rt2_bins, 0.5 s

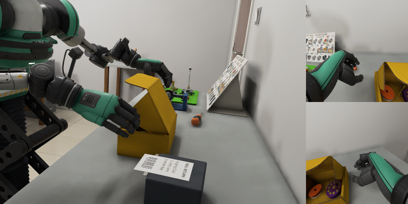R 524 -183 132, 44 63 -64, 89 -42 19, 27, tips 15 26 125, 21 68 126, 4 68 126, -13 68 122, -28 70 109. L 532 166 163, 52 -36 -77, -81 -49 -32, 36, tips 15 -21 124, 21 -72 126, 4 -72 126, -12 -73 121, -27 -75 109. Base. Camera 714 -755 344, -22 94 -26, 97 24 8

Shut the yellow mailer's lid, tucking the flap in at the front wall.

0 141 119 123 127 161 169 179 128 127 128 128 129 128 128 128 128 128 129 128 128 129 128 144 118 167 170 175 99 123 128 131 128 128 125 128 128 124 128 128 124 128 128 124 128 128 128 128
